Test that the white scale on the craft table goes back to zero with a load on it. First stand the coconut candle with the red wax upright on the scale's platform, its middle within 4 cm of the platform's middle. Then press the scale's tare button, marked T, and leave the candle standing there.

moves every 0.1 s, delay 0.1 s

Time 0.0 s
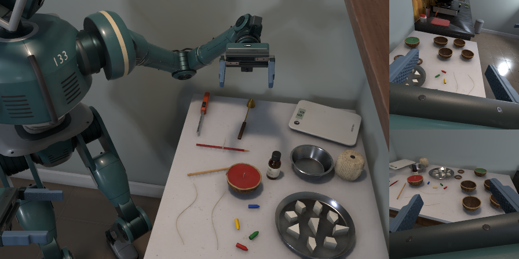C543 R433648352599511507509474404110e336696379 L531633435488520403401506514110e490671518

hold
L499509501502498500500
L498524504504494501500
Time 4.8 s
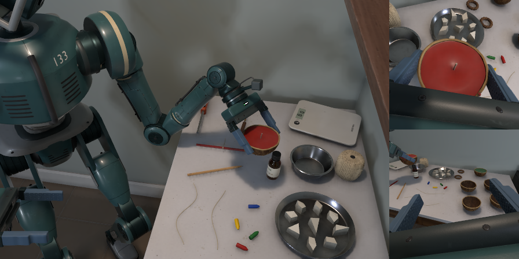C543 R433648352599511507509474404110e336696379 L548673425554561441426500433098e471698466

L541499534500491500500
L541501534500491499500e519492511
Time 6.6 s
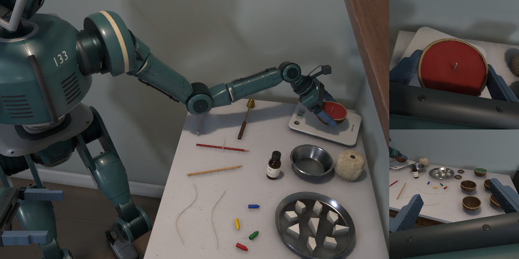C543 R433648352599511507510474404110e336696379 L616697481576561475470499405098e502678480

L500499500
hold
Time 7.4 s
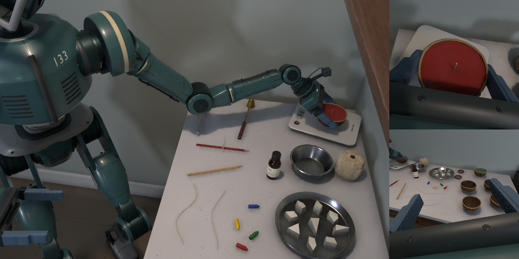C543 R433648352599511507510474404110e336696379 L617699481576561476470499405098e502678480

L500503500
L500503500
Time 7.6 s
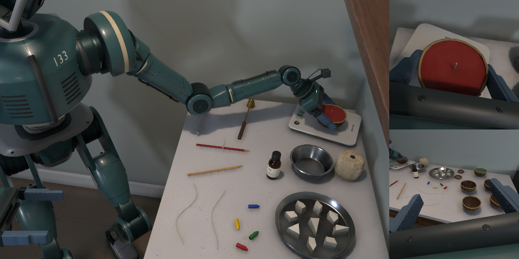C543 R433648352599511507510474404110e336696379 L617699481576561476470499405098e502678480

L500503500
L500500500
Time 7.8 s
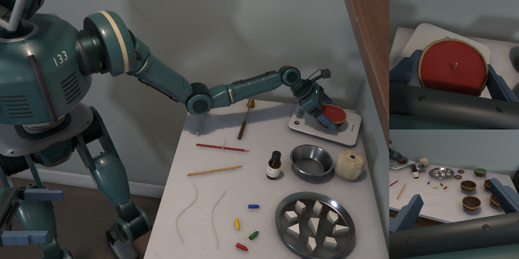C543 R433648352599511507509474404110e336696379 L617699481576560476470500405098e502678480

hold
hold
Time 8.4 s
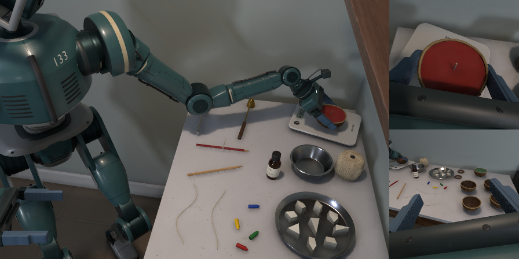C543 R433648352599511507509474404110e336696379 L617699481576561476470500405098e502678480

hold
hold
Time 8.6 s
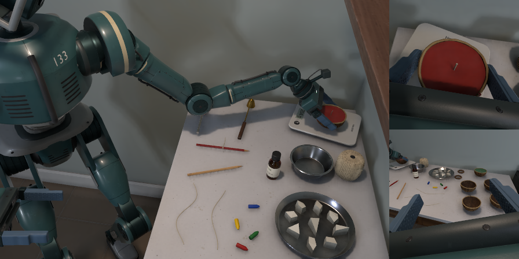C543 R433648352599511507509474404110e336696379 L617699481576561476470500405107e502678480

hold
hold
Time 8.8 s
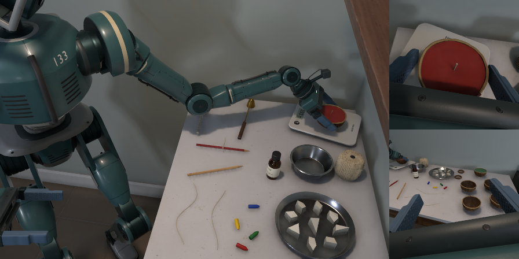C543 R433648352599511507509474404110e336696379 L617699481576561476470500405110e502678480

L495495502
L486488504
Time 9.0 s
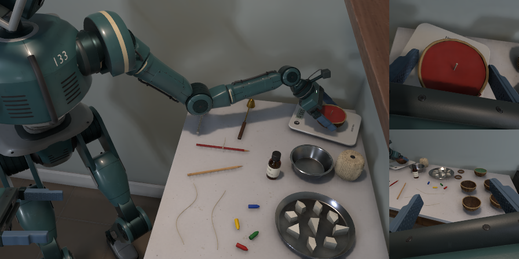C543 R433648352599511507510474404110e336696379 L616699481576561476470500405110e502678480

L477483506
L471483506500500500460
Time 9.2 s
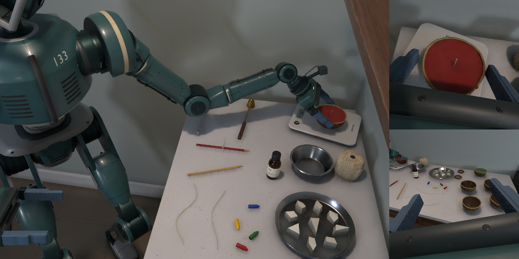C543 R433648352599511507510474404110e336696379 L613696482576560476470500405110e500680480

L466490504501501502460
L461501500501501504460
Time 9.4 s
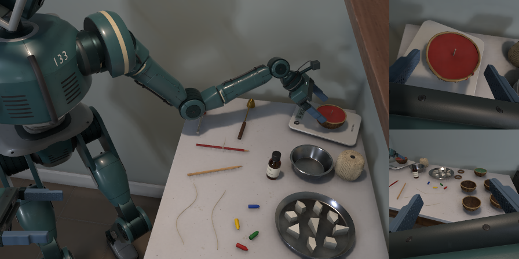C543 R433648352599511507509474404110e336696379 L606692483576560476470500405102e497684480

L462510498501500504460
L469517497501500504460e476516500
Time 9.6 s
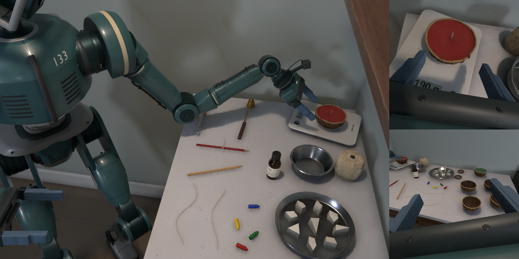C543 R433648352599511507510474404110e336696379 L597693483574563476469500405084e492688480

L478521498501501504460
L484521498501501503465
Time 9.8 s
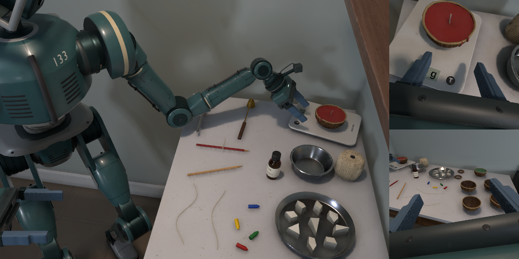C543 R433648352599511507510474404110e336696379 L591697483572565477469500405066e486692480

L491515499
L496506500500500501500
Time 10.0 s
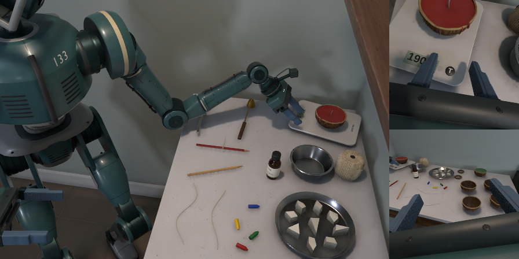C543 R433648352599511507510474404110e336696379 L588702482571567477469500405044e482694480

L499501500
hold
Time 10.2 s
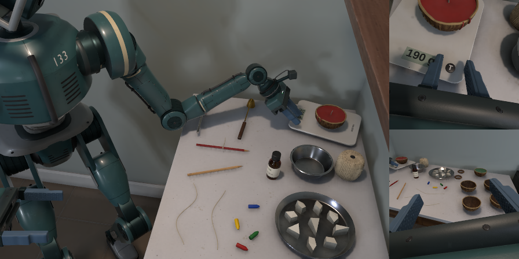C543 R433648352599511507510474404110e336696379 L588702482571567477469500405036e481694480

L500500499500500500464
L501502500
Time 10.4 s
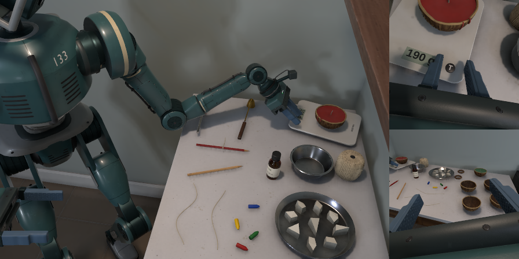C543 R433648352599511507509474404110e336696379 L588702482571567477469500405031e482694480

L502504501
L502505501
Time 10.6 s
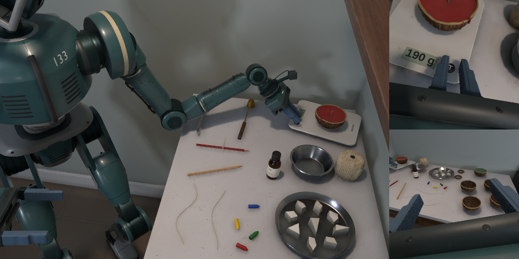C543 R433648352599511507509474404110e336696379 L588703482571567477469500405009e482694480

L501505501
L501505500
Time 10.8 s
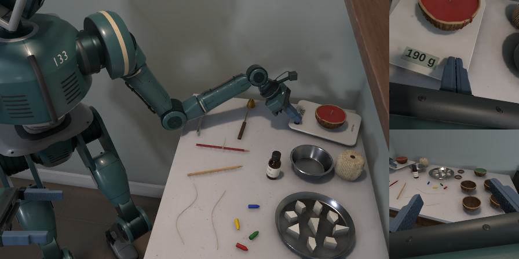C543 R433648352599511507510474404110e336696379 L588704483571567477469500405000e482694480

L500504500
L500504500
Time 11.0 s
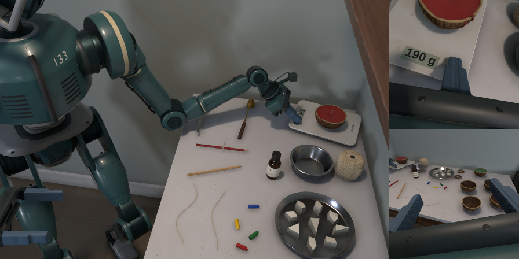C543 R433648352599511507510474404110e336696379 L588705483571567477469500405000e481694480

L500504500
L500505500
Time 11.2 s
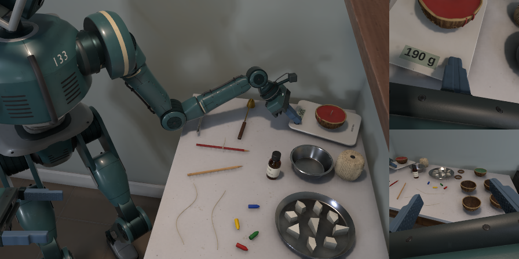C543 R433648352599511507509474404110e336696379 L588705483571567477469500405000e481694480

L500505500
L500500500500500500500
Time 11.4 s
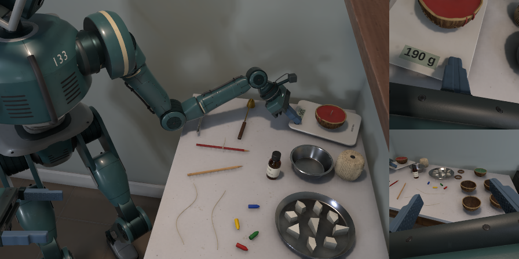C543 R433648352599511507509474404110e336696379 L589705483571566477469500405000e481694479

L500501500500500501500
L500501500
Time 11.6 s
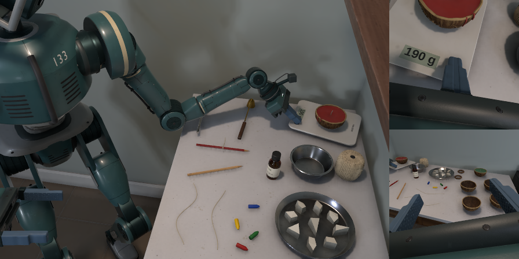C543 R433648352599511507509474404110e336696379 L588705483571566477469500405000e481694479

hold
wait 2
L499487500
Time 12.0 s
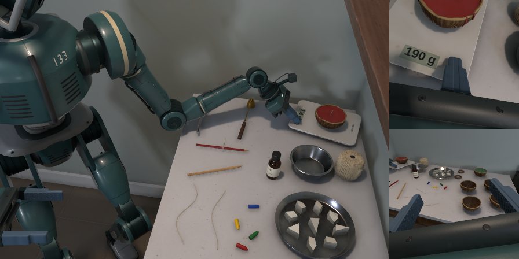C543 R433648352599511507509474404110e336696379 L588705483571567477469500405000e481694479

L497473501500500501540
L491466503500500500540
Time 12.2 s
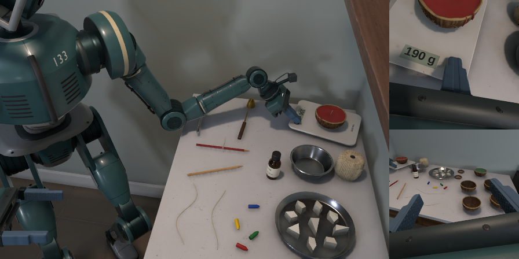C543 R433648352599511507510474404110e336696379 L588703483571567477469500405000e482694479

L484466505500500500540
L480467507500500500540e500499508
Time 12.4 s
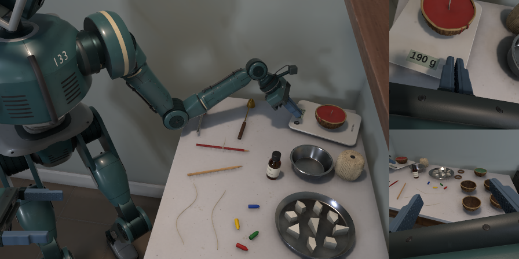C543 R433648352599511507510474404110e336696379 L586696483571567477469500405007e483693480

L478469508500500500540e499499509
L480475507500500500540e500499507
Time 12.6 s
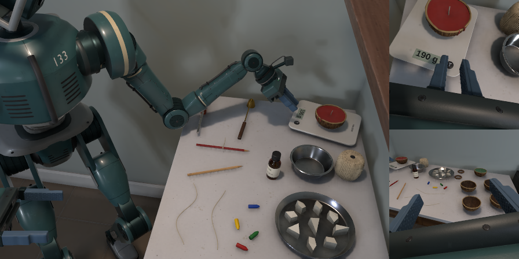C543 R433648352599511507509474404110e336696379 L582689485571567477469500405025e483693481

L485481505500500501540
L492490503500500501540
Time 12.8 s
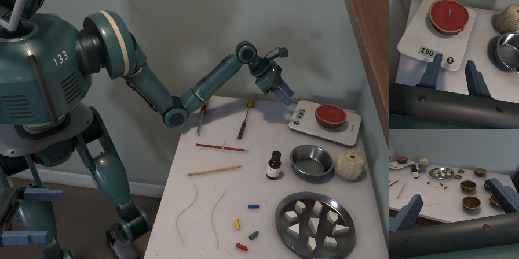C543 R433648352599511507509474404110e336696379 L577682486571567477469500405048e483693483

L498497501500500500540
L500500500500500500540
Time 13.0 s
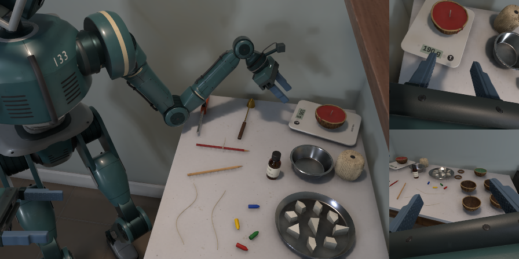C543 R433648352599511507509474404110e336696379 L575680487570568477469500405061e483693483

L500500500500500500540
hold
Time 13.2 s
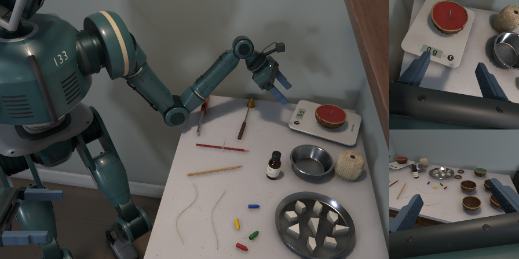C543 R433648352599511507510474404110e336696379 L575680487570567477469500405084e483693483

hold
hold
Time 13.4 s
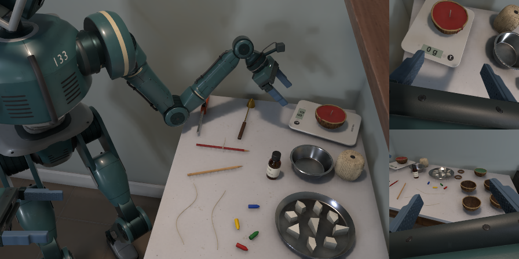C543 R433648352599511507510474404110e336696379 L575680487570567477469500405097e483693483

hold
hold
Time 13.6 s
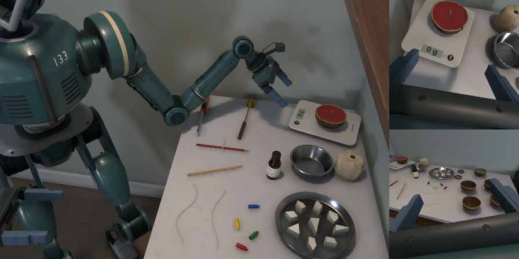C543 R433648352599511507509474404110e336696379 L575680487570567477469500405110e483693483

hold
hold
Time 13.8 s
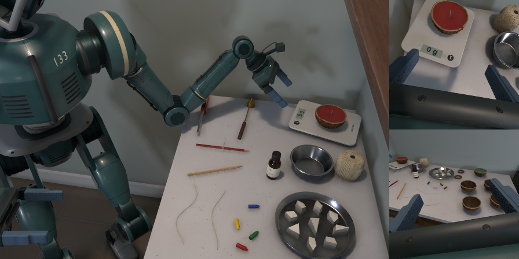C543 R433648352599511507509474404110e336696379 L575680487570567477469500405110e483693483

hold
hold
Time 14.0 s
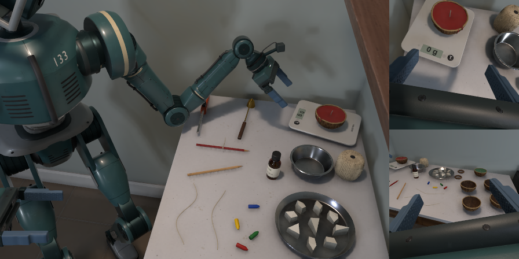C543 R433648352599511507509474404110e336696379 L575680487570567477469500405110e483693483

hold
hold
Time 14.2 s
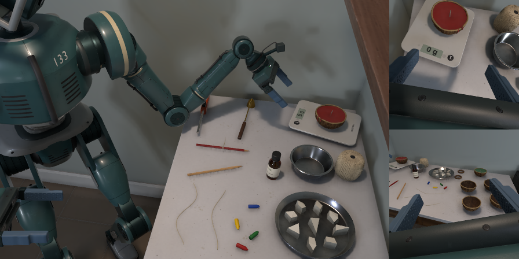C543 R433648352599511507510474404110e336696379 L575680487570567477469500405110e483693483

hold
hold
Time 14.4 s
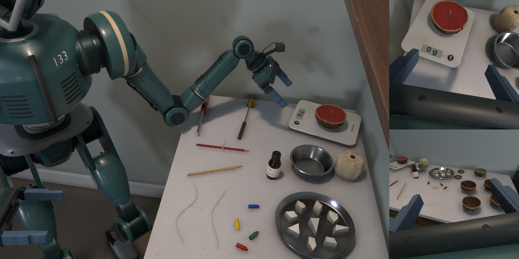C543 R433648352599511507510474404110e336696379 L575680487570567477469500405110e483693483

done
